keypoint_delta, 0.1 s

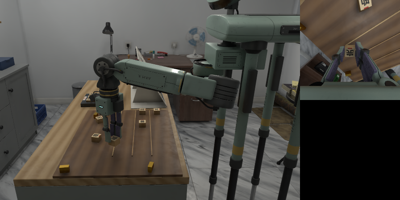R -132 422 779, 1 100 0, 54 -1 84, 29. Base. Camera 508, 0 35 94, 100 0 0

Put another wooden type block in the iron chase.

R487500540501500512504500490 B500500500
